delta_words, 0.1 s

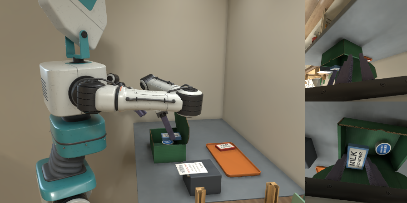R 76 433 1076, 37 93 3, -9 0 100, 53. L -62 403 1308, 64 67 -37, 51 0 86, 20. Base. Camera 542, 0 25 97, 100 2 0

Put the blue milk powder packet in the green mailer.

R down 5 tipaway 0 close 2 L right 0 tipaway 0 B500500500
